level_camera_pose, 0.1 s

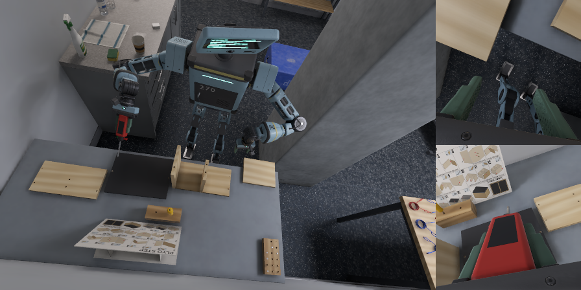R -337 936 569, -15 65 -75, -98 0 20, 42. L 342 1189 627, 0 100 -1, -100 0 -8, 70. Base. Camera 2058, 13 87 48, 99 -15 0
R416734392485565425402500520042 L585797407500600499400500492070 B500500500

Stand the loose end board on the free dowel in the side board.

R416734392485565425402500520032 B476470512
